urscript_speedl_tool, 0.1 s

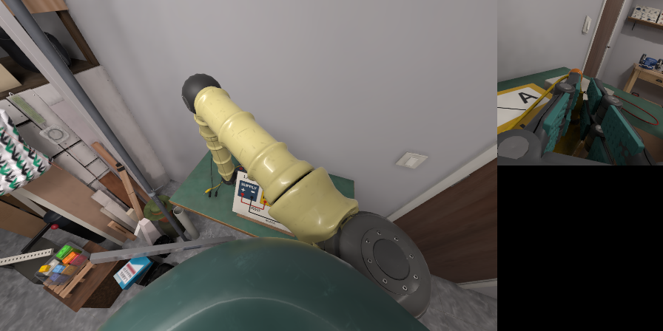R 129 712 538, 100 2 -1, -1 0 -100, 12. Base. Head -34 49. Camera 816, 0 75 66, 100 0 0

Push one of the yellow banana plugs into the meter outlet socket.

speedl(in_tool([-0.022, 0.000, -0.002, 0.00, 0.00, 0.00]), a=5)
rq_move(254)
set_base([0.000, 0.000, 0.00])
set_head([0.00, 0.00])
